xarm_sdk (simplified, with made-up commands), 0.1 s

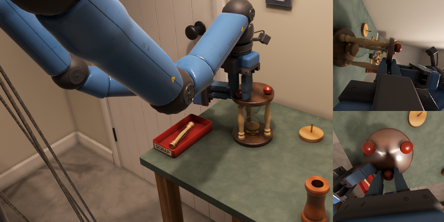R 590 -41 168, 0 0 -100, 10 -99 0, 31. L 609 4 146, 45 -89 0, 0 0 100, 13. Base. Camera -96 -718 718, 46 72 -52, 79 -60 -12
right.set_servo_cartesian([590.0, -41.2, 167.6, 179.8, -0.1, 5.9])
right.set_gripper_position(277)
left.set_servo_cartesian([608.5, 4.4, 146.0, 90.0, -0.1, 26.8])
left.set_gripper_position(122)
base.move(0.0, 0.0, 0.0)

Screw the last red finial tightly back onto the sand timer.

right.set_servo_cartesian([590.7, -41.0, 168.2, 179.8, 0.0, 6.0])
right.set_gripper_position(0)
left.set_servo_cartesian([608.6, 4.4, 146.0, 89.9, 0.1, 26.8])
left.set_gripper_position(4)
base.move(0.1, 0.1, 0.0)
